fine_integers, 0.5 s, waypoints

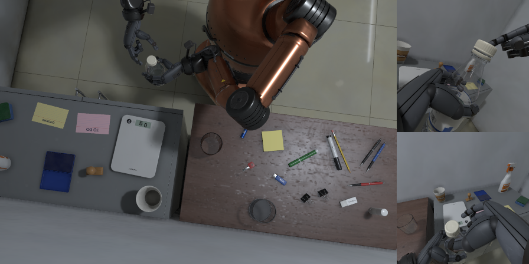R 451 -55 1102, -16 71 -69, 99 9 -14, 36, tips 13 6 105, 13 73 105, 5 36 62, -8 34 56. L 458 -56 996, 46 -86 -21, -88 -47 0, 43, tips 13 -12 104, 17 -72 107, 3 -65 106, -11 -69 102. Camera 577 363 2216, -9 -11 -99, -79 61 0
45133,-5520,110238,-16664,-17269,-5625,3602,1265,613,10473,1254,7307,10544,518,3643,6235,-838,3399,5558,45813,-5590,99596,17459,-10526,14202,4343,1279,-1223,10405,1741,-7174,10669,334,-6477,10585,-1108,-6870,10233

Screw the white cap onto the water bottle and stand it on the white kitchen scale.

45411,-5800,109723,-13219,-15888,-7376,3706,1266,530,10466,1257,7355,10541,519,3649,6233,-837,3354,5534,45767,-5579,99633,17469,-10535,14192,2886,1422,-3686,9977,1732,-6482,10703,384,-4928,10084,-1024,-6390,10247
